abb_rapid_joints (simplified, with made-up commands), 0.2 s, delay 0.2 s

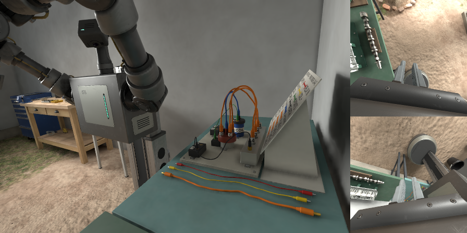R joints 138 17 -119 85 -70 67 27, 486 -123 1168, -27 27 -92, -73 -69 1, 18. L joints 141 24 -105 111 -68 24 -22, 504 118 1168, 36 -16 -92, -41 -91 0, 18. Torso joints 662. Base. Camera 551 719 1237, -77 -58 -26, -58 81 -9
T_ROB_R: MoveAbsJ [137.5,16.8,-119.0,85.0,-69.7,66.8,27.1], v10, fine, tool0;
T_ROB_R: g_MoveTo 18.3;
T_ROB_L: MoveAbsJ [140.6,24.1,-104.6,110.9,-68.1,24.2,-22.4], v10, fine, tool0;
T_ROB_L: g_MoveTo 18.3;
Set_torso [661.8];
Set_base [0.0,0.0,0.0];

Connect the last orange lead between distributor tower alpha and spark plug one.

T_ROB_R: MoveAbsJ [137.5,16.8,-118.9,85.0,-69.7,66.8,27.3], v150, fine, tool0;
T_ROB_L: MoveAbsJ [140.6,24.2,-104.6,111.0,-68.1,24.2,-22.3], v150, fine, tool0;
Set_base [-0.1,0.0,4.0];
